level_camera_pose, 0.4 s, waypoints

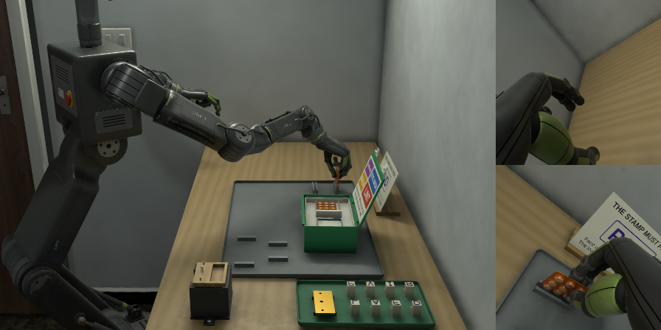R 273 712 1789, 5 100 0, 100 -5 -4, 2, tips 14 39 125, 24 55 126, 6 56 125, -10 41 59, -21 40 53. L -153 602 2081, 41 91 9, -88 42 -21, 58, tips 15 -10 124, 24 -83 125, 6 -83 125, -10 -40 66, -21 -39 60. Base. Camera 778, -1 35 94, 100 2 0
R568678697505600500600495496002t500500500i500500500m500500500r500500500l500500500 L462651770541591509412542479058t500500500i500500500m500500500r500500500l500500500 B500500500

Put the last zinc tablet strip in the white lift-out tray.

R566666687501600500600499496000t501509497i499495498m500496498l500501499 Lt500501500l500500499
